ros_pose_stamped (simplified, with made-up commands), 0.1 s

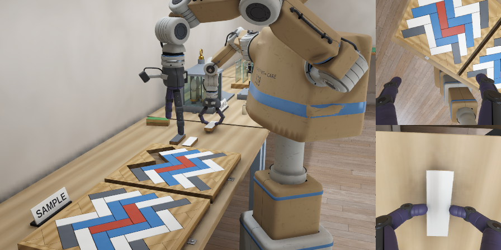R 55 -702 27, 0 0 -100, -82 58 0, 33, tips 0 -25 130, 0 24 130. L 441 166 330, 0 0 -100, 0 -100 0, 126, tips 0 75 146, 0 -74 147. Base. Camera 665 1171 638, -24 -92 -30, -97 25 -1
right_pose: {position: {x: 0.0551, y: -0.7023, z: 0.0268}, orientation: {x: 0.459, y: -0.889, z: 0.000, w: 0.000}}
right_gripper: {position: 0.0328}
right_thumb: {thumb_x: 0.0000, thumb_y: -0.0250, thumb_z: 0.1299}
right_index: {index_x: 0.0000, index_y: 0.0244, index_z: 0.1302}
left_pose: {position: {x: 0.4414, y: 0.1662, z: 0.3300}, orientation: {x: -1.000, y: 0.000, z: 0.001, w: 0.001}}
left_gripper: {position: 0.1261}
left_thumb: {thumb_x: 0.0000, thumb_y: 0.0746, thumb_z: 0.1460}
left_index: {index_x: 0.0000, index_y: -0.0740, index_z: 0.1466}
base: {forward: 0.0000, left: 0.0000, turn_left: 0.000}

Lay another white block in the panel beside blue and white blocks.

right_pose: {position: {x: 0.0849, y: -0.6691, z: 0.0376}, orientation: {x: 0.490, y: -0.872, z: 0.000, w: 0.000}}
right_gripper: {position: 0.0181}
right_thumb: {thumb_x: 0.0000, thumb_y: -0.0195, thumb_z: 0.1279}
right_index: {index_x: 0.0000, index_y: 0.0178, index_z: 0.1280}
left_pose: {position: {x: 0.4414, y: 0.1666, z: 0.3299}, orientation: {x: -1.000, y: 0.000, z: 0.000, w: 0.001}}
